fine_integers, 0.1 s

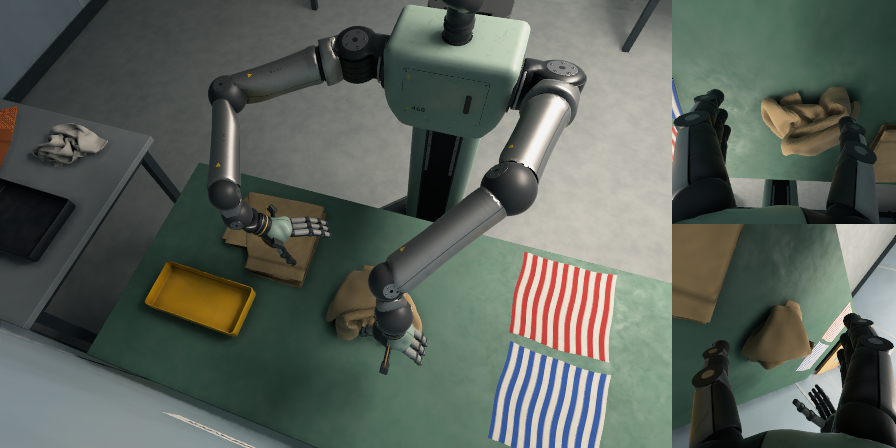R 484 -264 173, -19 62 -76, -61 53 59, 126, tips 0 -75 145, 23 74 147, 0 74 147, -23 74 147. L 670 39 192, 0 0 -100, 1 -100 0, 126, tips 0 76 145, 23 -74 147, 0 -74 147, -23 -74 147. Base. Camera 911 97 1280, -41 -25 -88, -35 93 -10
48382,-26416,17269,-10444,27062,10701,12610,0,-7533,14508,2303,7365,14673,0,7365,14673,-2303,7365,14673,66964,3944,19200,-31399,-123,-1,12610,0,7573,14486,2303,-7404,14655,0,-7404,14655,-2303,-7404,14655,0,0,0

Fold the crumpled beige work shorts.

50789,-24994,17349,-13608,26195,8714,12610,0,-7528,14510,2303,7360,14675,0,7360,14675,-2303,7360,14675,66981,3961,19248,-31402,-125,4,12610,0,7574,14486,2303,-7404,14656,0,-7404,14655,-2303,-7404,14655,8,0,0
